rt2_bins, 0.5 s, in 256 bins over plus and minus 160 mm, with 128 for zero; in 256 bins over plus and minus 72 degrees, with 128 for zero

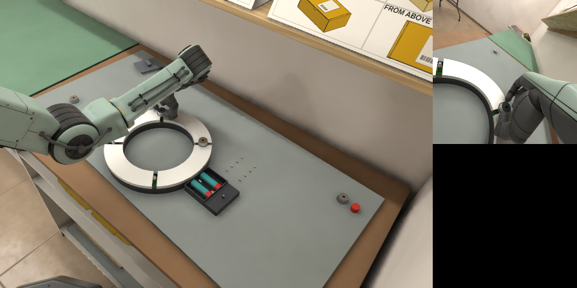R 663 95 808, 1 0 -100, 1 100 0, 15, tips 22 32 128, 23 81 131, 8 52 89, -13 48 80. Base. Camera 168 -549 1510, 53 45 -72, 68 -73 5

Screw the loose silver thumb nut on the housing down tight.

0 127 129 128 128 128 189 221 128 128 128 128 128 128 128 128 128 128 128 128 128 128 128
